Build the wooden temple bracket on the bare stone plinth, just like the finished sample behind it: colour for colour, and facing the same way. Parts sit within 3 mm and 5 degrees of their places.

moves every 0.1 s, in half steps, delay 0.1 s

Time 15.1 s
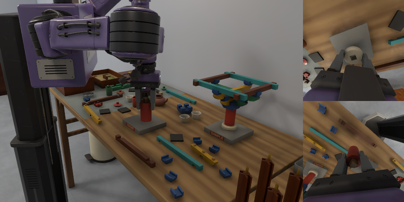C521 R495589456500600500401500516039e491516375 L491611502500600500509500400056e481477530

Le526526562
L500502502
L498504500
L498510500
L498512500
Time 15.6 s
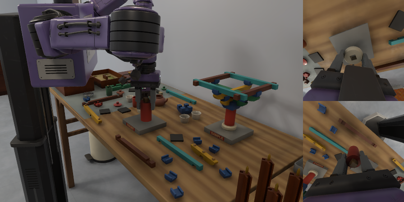C521 R495589457500600500401500516039e491516375 L491611502500600500509500400056e485481540

L500514500
L500514500
L500514500
L500514500
L500514500
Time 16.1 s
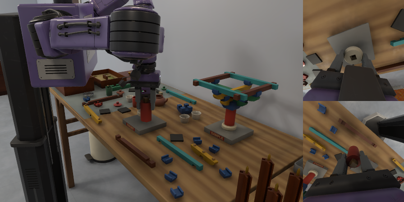C521 R495589457500600500401500516039e491516375 L491614502500600500509500400056e486483537

L500514500
L500514500
L500512500e506512497
L500512500e506512497
L500512500
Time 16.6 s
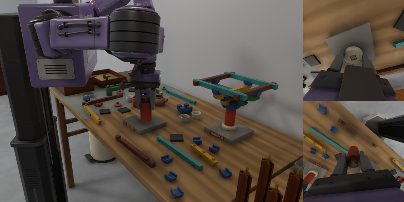C521 R495589457500600500401500516039e491516375 L491618502500600500509500400056e488485535

L500514502
L500514502
L500512500
L498508500
hold
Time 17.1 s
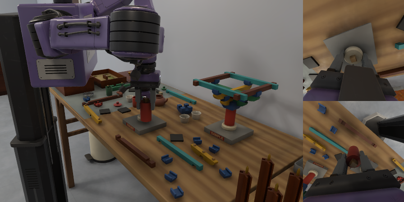C521 R495589457500600500401500516039e491516375 L491620502500600500509500400056e488487533

hold
hold
L500500500500500500513
hold
hold
hold
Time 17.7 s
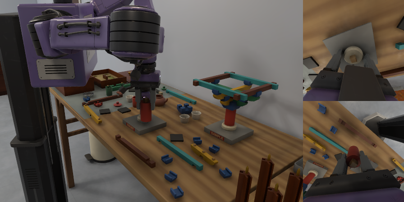C521 R495589457500600500401500516039e491516375 L491621502500600500509500400069e488487532

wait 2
L500490500
L500464500
L502436502
L509414507500498500500e474452577
R499500510 L526418520500496500500
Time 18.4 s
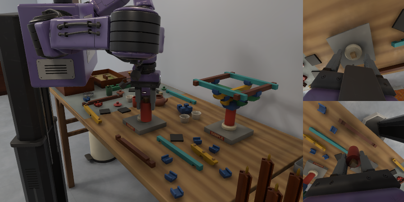C521 R495589456500600500401500516039e491516375 L492612503501600500509500400069e485481539

R498504532 L559442540500492500500
R496506562e543500558 L587472560500488502500
R496510590e557502588 L605492572500486502500
R496512608e560504613 L611500577500484502503
R492512618e555504620 L609502577500484500500
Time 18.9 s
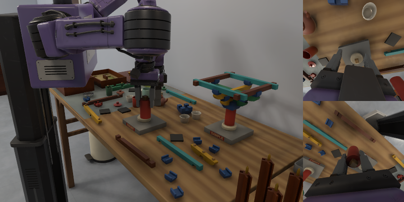C521 R494590467500600499401500516039e497516384 L507604512500600499516500401069e484481556

R490512620e545508621 L609500575502484498500
R488512619e534512624 L607500573502486498500
R491514616e523514618 L606504570502486498500e511544538
R492524604e514518607 L602518568500486500500
R495536584e505528583 L585536558500486500500
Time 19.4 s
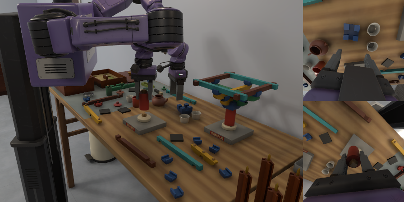C521 R492594495500600499401500516039e507518416 L532605530500600500529500404072e486493570

R497544554e503534555 L558550538
R499544526 L528552516
R499528506 L510534503
L500516498
hold
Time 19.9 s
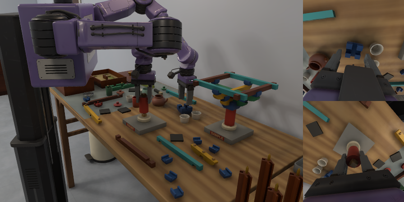C521 R492601502500600500401500516039e508523423 L540614535499600500532500405072e490501570

hold
hold
R500500500500502500500
hold
R500504498
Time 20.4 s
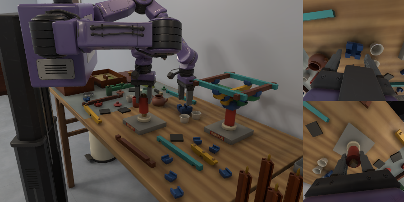C521 R492601502500600500401500516039e508523423 L540614535500600500532500405072e490501570

R500508498
R500512498
R500514500
R500514500
R500514500
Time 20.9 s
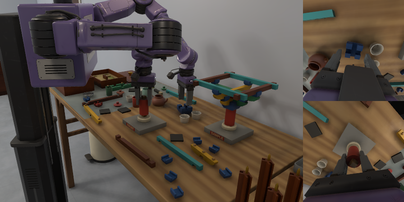C521 R492603502500600500401500516039e508524423 L540614535500600500532500405072e490501570

R500512500
R500512500
hold
hold
hold
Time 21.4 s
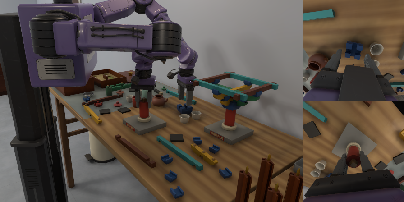C521 R492606502500600500401500516039e507525424 L540614535500600500532500405072e490501570

R498498500500500500512 L500520500
L500542500
L500558500
R500496500 L500556500
R500472500e501490494 L500538500
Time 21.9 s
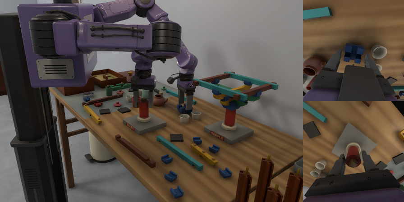C521 R492606502500600500401500516051e507525424 L540621535499600500532500405072e491505568

R502442498 L498518500500500498474
R507418491500498500500
R519414478500494500497e499450466
R543446451500484500500e497474435
R567486424500474500497e494508410
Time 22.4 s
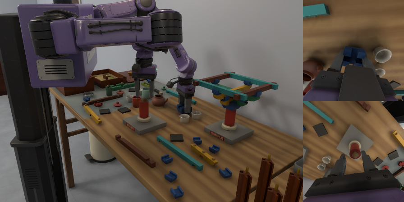C521 R493592500500600500401500514048e508518420 L540624535500600500532500405055e492508567

R584518402500466500500e488528395
R588528397500464500496e482534395 L502494498
R589530395498464500500e475532400 L500474498
R588528397498464500500e470532407 L500446500
R588528399498464500500e468528419 L498420500
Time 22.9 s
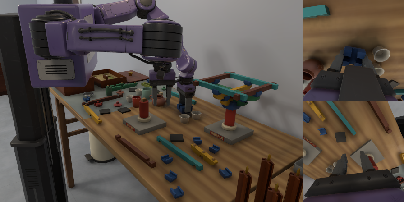C521 R512595479500600501401500490041e505523399 L540622535500600500532500405055e492507567

R588528399500464500495e465530427 L494408497
R590528399500464498500 L483404488500498502500e469436518
R588532399500464498497 L467408477500496502500e466432510
R579546408498466498500 L441424460500490502500e466432498
R567560422498470500500 L420440447500486500500e466428483
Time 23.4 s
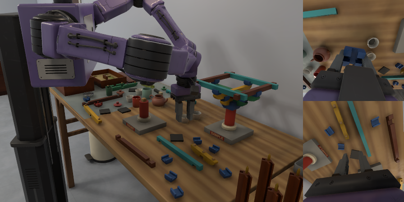C521 R531602457500600501407500463033e497529383 L537603533501600500533500406055e487494571

R545570447500480500500 L404454435500484500500e470430470
R526570471 L400462432500482502500e471434462
R509550491500498498500 L398466432500484502500e470438456
L398468432500482502500e468442451
R500506502 L398468432500484502500e467444447
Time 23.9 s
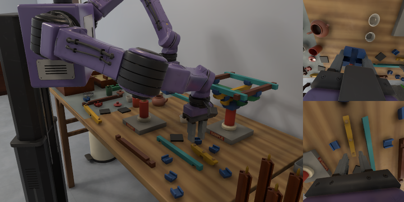C521 R539615448499600500412500453033e494536381 L516593519501600500544500410055e479478564

L398468432500482502500e465446445
L400472432500482500500e463452443
L407480437500484500500e467460443
L432504453500488500500
L457526472
